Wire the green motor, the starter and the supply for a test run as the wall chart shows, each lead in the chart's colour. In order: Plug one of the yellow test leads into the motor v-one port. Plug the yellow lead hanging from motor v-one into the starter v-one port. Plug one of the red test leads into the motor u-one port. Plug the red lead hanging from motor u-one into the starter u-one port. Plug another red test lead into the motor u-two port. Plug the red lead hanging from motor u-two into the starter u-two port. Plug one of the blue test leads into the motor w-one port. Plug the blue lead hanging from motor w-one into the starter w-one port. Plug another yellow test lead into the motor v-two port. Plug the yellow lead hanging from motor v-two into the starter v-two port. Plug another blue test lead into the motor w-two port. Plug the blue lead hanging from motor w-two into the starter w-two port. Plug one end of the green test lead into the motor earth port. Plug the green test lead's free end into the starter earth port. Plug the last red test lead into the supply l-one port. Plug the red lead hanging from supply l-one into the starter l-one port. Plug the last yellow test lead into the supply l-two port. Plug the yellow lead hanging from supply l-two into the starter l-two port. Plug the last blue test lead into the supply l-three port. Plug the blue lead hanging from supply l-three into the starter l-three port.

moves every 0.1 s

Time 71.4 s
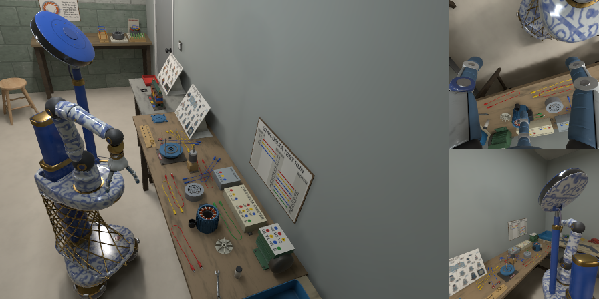C536 R407756515500600500546500589142t500418647i571541647m429541647e333685550

hold
R500497500
R500491500e500491500
R500483500e500482500
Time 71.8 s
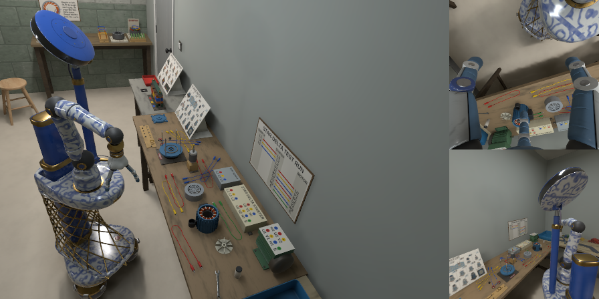C536 R407753515500600500546500589142t500418647i571541647m429541647e333684550

R500476500e500477500
R500473500e499478500
R500474500e500478500
R500477500e500478500
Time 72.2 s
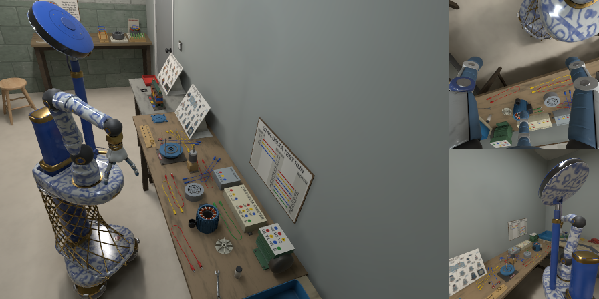C536 R407743515500600500546500589142t500418647i571541647m429541647e332674550

R500479500e500478500
R500482500e500478500
R500488500e501481500
R500495500
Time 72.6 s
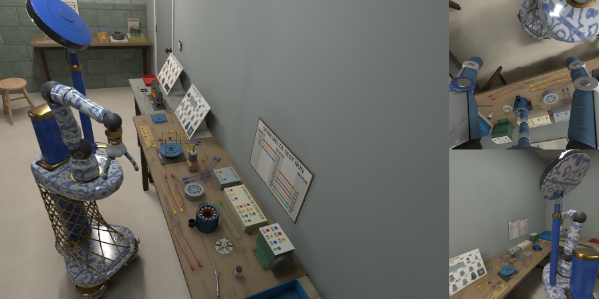C536 R407736515500600500546500589142t500418647i571541647m429541647e333665550

hold
hold
hold
hold
R502504511500508500500t500504500i496498500m504498500
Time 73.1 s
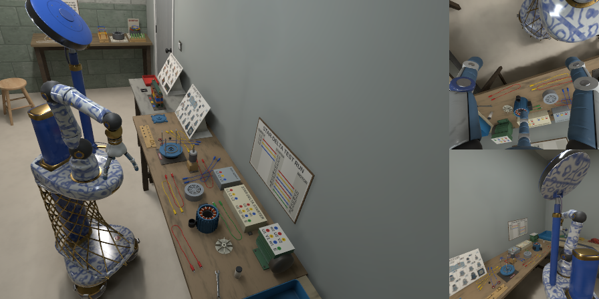C536 R407736515500600500546500589142t500418647i571541647m429541647e333665550

R504510524500516500500t500510500i492495500m508495500
R506515536500524500500t500512500i490494500m510494500
R508518542500529500500t500510500i491495500m509495500
R509519546500532500500t500507500i491495500m509495500
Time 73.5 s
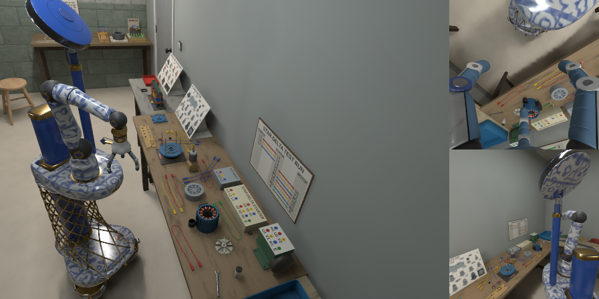C536 R409742529500600499572500570122t500431647i560534647m440534647e332665551

R509520547500533500500t500505500i491495500m509495500
R508520547501533499500t500505500i491495500m509495500
R508520547501532499500t500506500i491495500m509495500
R509520547501532499500t500507500i491495500m509495500
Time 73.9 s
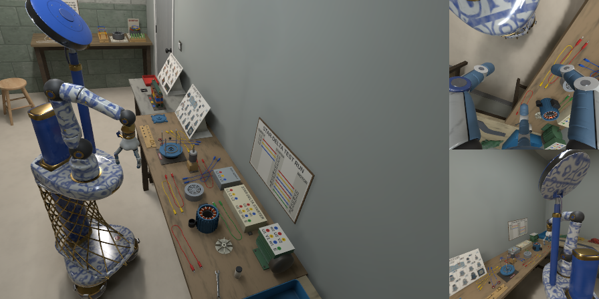C536 R413751549500600499596500529101t500438647i549529647m451529647e335664554

R509521547501533500500t500508500i490494500m510494500
R509520547501533500500t500508500i490494500m510494500
R508519545501531499500t500508500i490494500m510494500
R507516538501525499500t500508500i490494500m510494500
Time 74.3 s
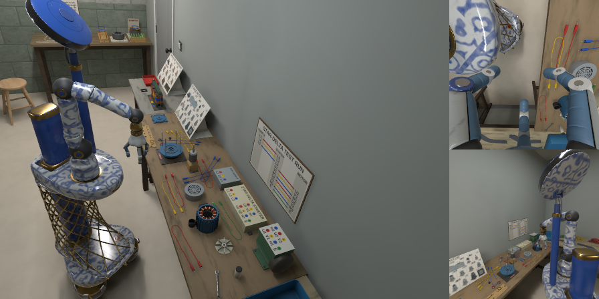C536 R417758566499600499599501488080t500447647i539523647m461523647e343664557

R505512528501519499500t500508500i489494500m511494500
R503506515501510499500t500511500i489494500m511494500
Rt500512499i489493499m511493499
R500500500501500500500t500513499i495497499m505497499
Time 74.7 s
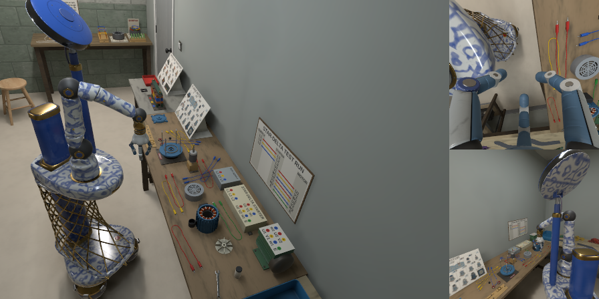C536 R418763576500600499594500465049t500461647i525514647m475514647e347664559

Rt500513500i495497500m505497500
Rt500512500
R500499500t500502500i495498499m505498499 B502498503
Rt500510496i484491493m516491493 B507493508
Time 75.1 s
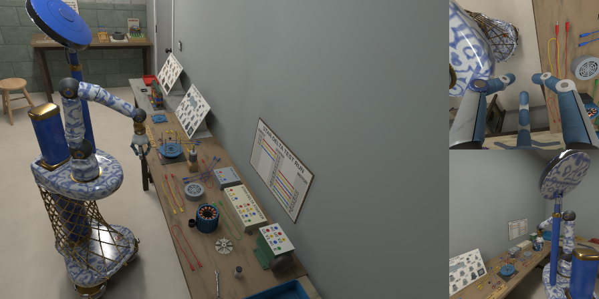C536 R418763576500600500594500466032t500474647i520512647m480512647e347664558

Rt500501500i499499500m501499500 B513487515
Rt500509497i492495496m508495496 B518482522
Rt500499502i508504503m492504503 B523477528
B528473534
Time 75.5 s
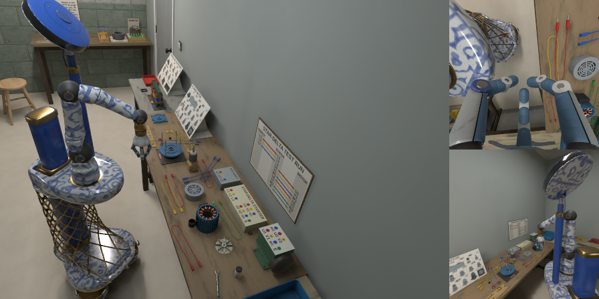C536 R420763572500600500596500470016t500480644i512507644m488507644e351664550

Ri507504503m493504503 B534469540
B539464545
B542460549
B545457553
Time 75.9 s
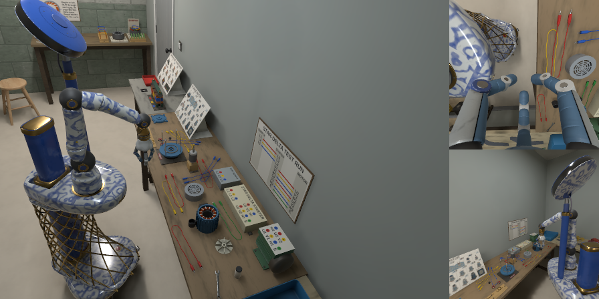C536 R427763563500600500599500484029t500477647i519511647m481511647e360664532

B549455557
B552453560
B553452562
B555450564
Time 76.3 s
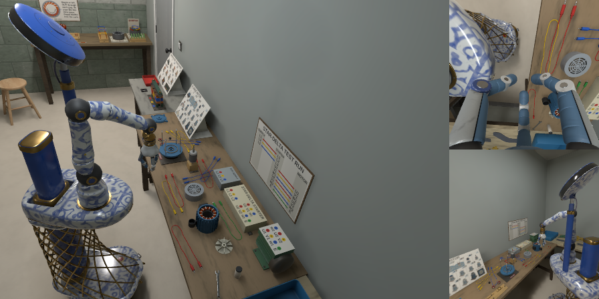C536 R437763553500600500600500501029t500477647i519511647m481511647e376664511

B555450564
B555450563
B554451563
B552452561
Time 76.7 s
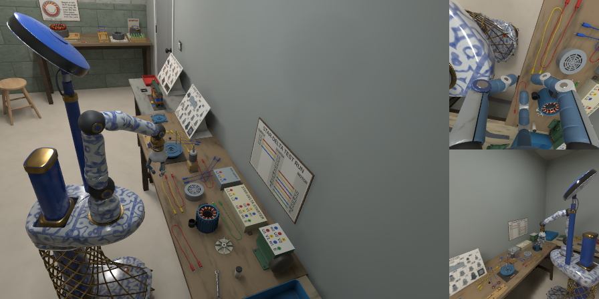C536 R448763545500600500598500517029t500477647i519511647m481511647e397664492

B551453559
B548456555
B545459552
B540462548
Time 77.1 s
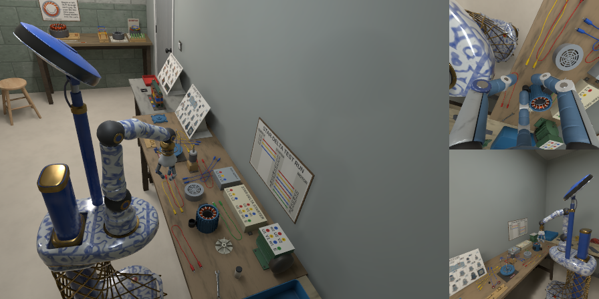C536 R462763538500600500594500535029t500477647i519511647m481511647e419664478

B536465544
B532469538
B527474532
B522479526
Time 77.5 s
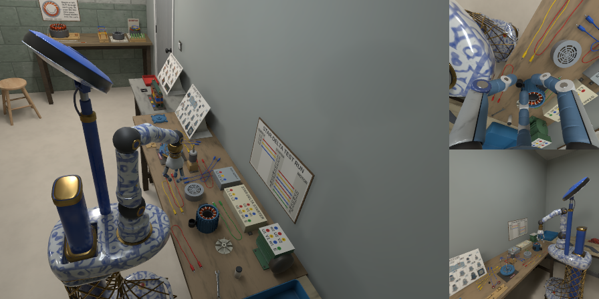C536 R471763535500600500589500546029t500477647i519511647m481511647e435664471

B516484519
B511489512
B505495506
hold
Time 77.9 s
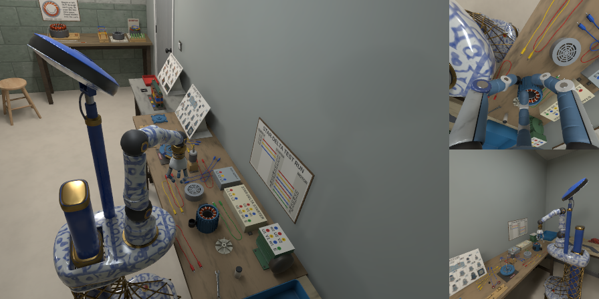C536 R474763534500600500587500549029t500477647i519511647m481511647e441664468

hold
hold
hold
hold
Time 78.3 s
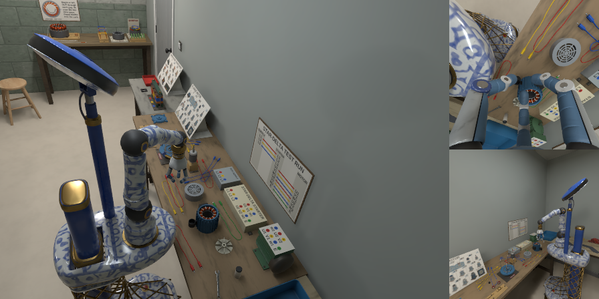C536 R474763534500600500587500549029t500477647i519511647m481511647e441664468

R500513500
R500527500500501500500
R500540501500502500500
R499547501500502500500
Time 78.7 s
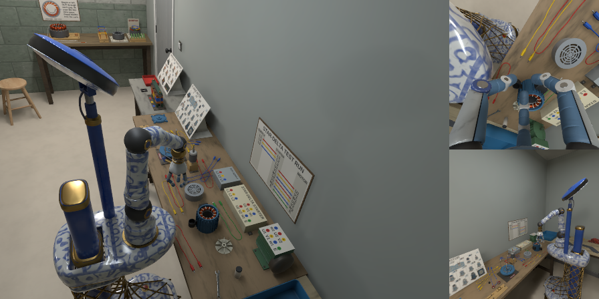C536 R474773534500600499588500548029t500477647i520511647m481511647e444664474

R499551501501502500500
R499552501501502500500
R499552500501502500500
R500550500501502499500
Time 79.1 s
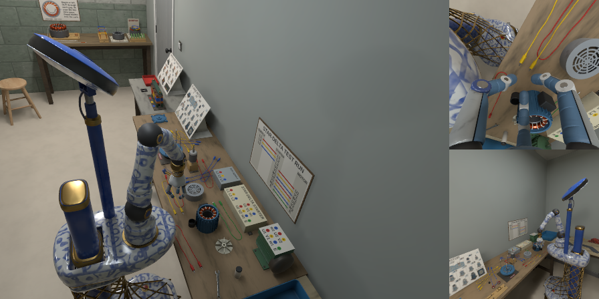C536 R473792535499600499589501546029t500477647i520511647m481511647e452668490

R500541500501502499500
R499529500
R500515500
R500505500
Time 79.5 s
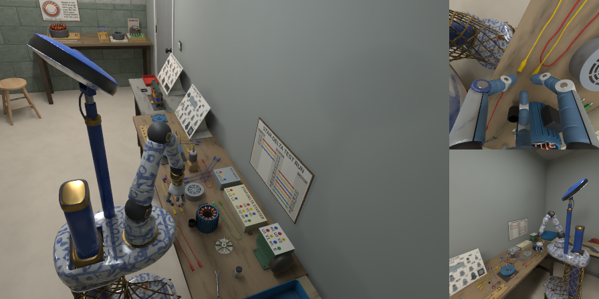C536 R473808535500600500590500544029t500477647i520511647m481511647e457673501

hold
hold
R499511502500498500500
R497521504500496501500
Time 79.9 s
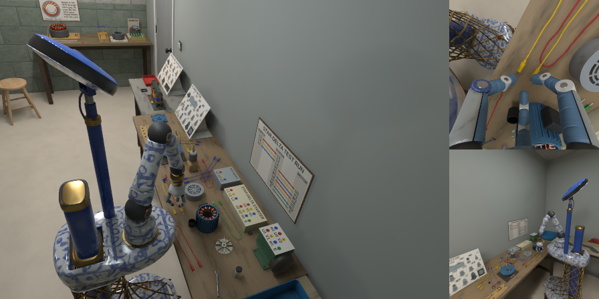C536 R473810535500600500589500545029t500477647i520511647m481511647e458674502

R496526506500495501500
R496526505501496500500
R497526503501497500500
R498524501
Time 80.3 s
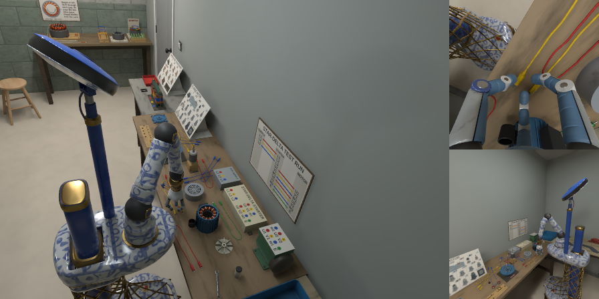C536 R472822537500600500587500550029t500477647i520511647m481511647e462681513

R500519500
R500514499
R500511500
R500514500
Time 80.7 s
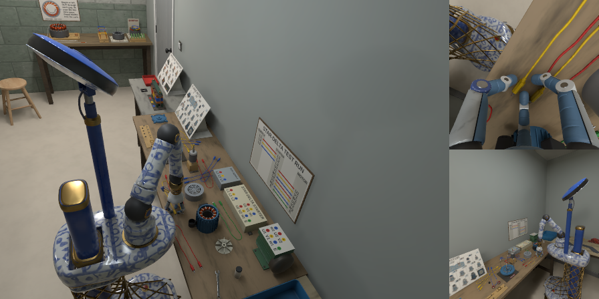C536 R472826537500600501587500550028t500478646i519511646m481511646e464685517

R500514500
Rt500502500i497498500m503498500
Rt500507497i490494496m510494496
Rt500514494i482489491m518490491
Rt500520491i476485485m524486486
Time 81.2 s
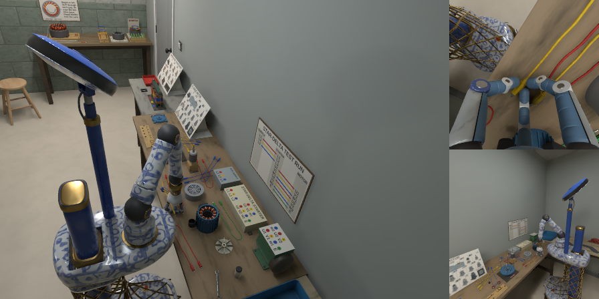C536 R471827537499600500586501550013t500483642i511507642m489507642e464686517

R502511501t500520491i478487484m522487484
R500510500t500518492i480487485
Rt500518492
R501509501
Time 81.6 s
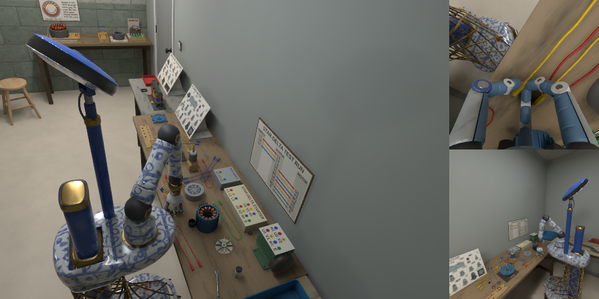C536 R470828536499600500586501550005t500486640i507507640m495507640e464686518

hold
R502509501
hold
hold
R502501501
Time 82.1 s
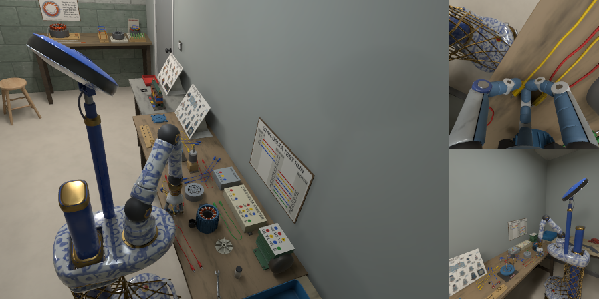C536 R470828536499600500586501550005t500486641i507506640m495507640e464686518

R502493501
R501487500t500519491i480487485m517486486
R500481499t500518491i483488487m516488488
R500478499t500514494i488491492m511491493
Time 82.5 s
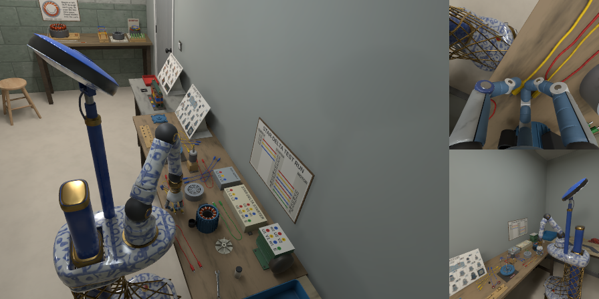C536 R471822537500600501587500550004t500486643i506506641m495506641e462682514

R501477500m511490492
R500485500t500515493i487490491
Ri486490490m512489491
Rt500516492
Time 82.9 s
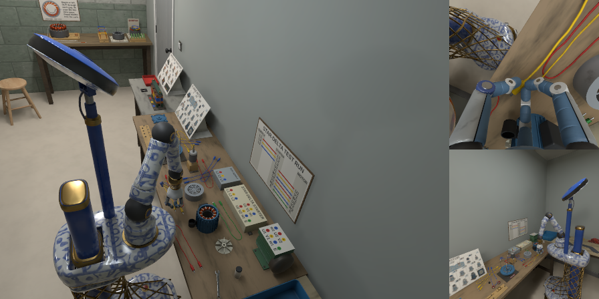C536 R471817537500600501587500550005t500486645i507506642m495506641e460678508

hold
R500499500
R500490501i486490491
R499478502500502499500
R496466505500505499500t500515492m512490491
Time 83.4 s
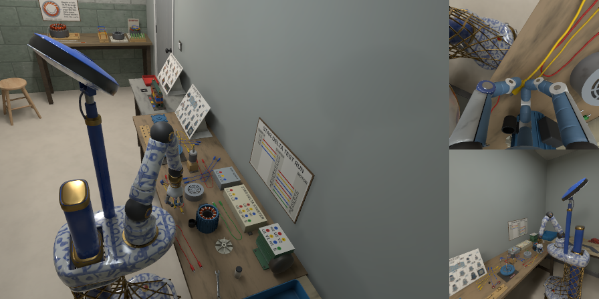C536 R471812537500600501587500549005t500486645i507506642m495506642e458675505

R492458510501508500500t500517491i485489489m513489490
R489456515503510500500t500519490i482488487m516487488
R487456518504512501500t500521488i480486484m518486485
R486456519504513501500t500522486i479485482m520485483
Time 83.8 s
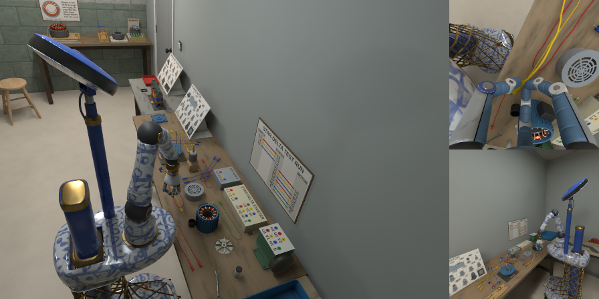C536 R466794543500600504593498537004t500486645i506506643m495506642e449668491

R486456520504513501500t500522487
R486456518505512501500
R488455518507511501500
R490454516511510501500
